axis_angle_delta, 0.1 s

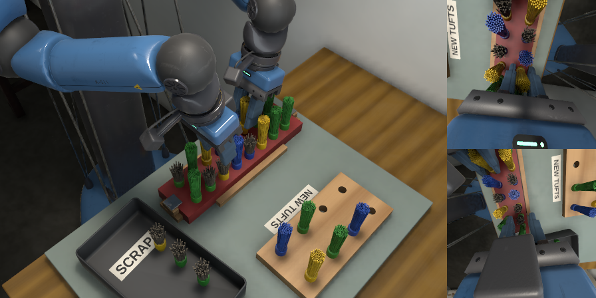R 362 -39 955, -1 24 -97, 100 4 0, 33. L 302 82 897, 1 -24 -97, -100 -4 0, 25. Base. Camera 717 -353 1549, -46 42 -78, 68 74 0

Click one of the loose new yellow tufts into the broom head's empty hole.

right position: 0.0 0.0 0.0
left position: 0.0 0.0 -0.8; rotation: -0.13 -0.86 0.49 0.1; gripper: 0.0
base: 0.0 0.0 0.0
